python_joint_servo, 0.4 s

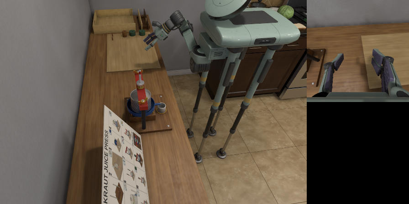R joints 91 98 -32 137 -80 96 57, 565 -102 240, 73 -7 -68, -9 -100 0, 78. Torso joints 611. Base. Camera 709 1066 907, -11 -69 -71, -99 15 1
arm.servo_j([1.582, 1.718, -0.550, 2.384, -1.396, 1.679, 0.988])
arm.gripper.move(0.078)
torso.move(0.611)
base.move(0.000, 0.000, 0.000)

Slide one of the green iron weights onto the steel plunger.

arm.servo_j([1.792, 1.621, -0.647, 2.368, -1.493, 1.661, 0.871])
torso.move(0.610)
